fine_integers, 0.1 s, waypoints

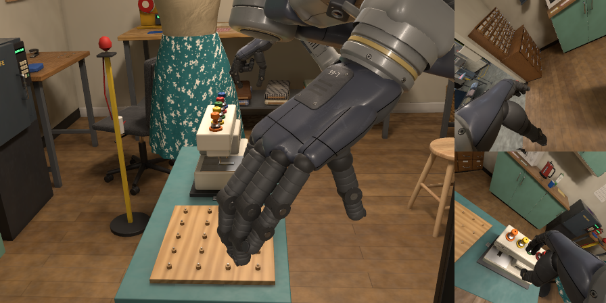R 357 -500 325, 0 0 -100, 99 -10 0, 39, tips 14 20 124, 24 73 126, 6 74 125, -9 40 66, -21 39 59. L 379 469 451, 0 0 -100, -96 -29 0, 96, tips 15 12 123, 21 -106 124, 4 -106 125, -13 -107 122, -28 -104 102. Base. Camera 437 805 661, 0 -92 -39, -100 2 -4
35738,-49966,32495,-23305,-21067,26,3874,1438,1999,12443,2378,7348,12580,621,7399,12540,-948,4004,6569,-2111,3925,5944,37867,46936,45120,25251,-18665,5,9600,1508,1201,12308,2108,-10567,12423,401,-10621,12530,-1252,-10689,12155,-2813,-10438,10221,0,0,0

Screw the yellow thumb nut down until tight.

done
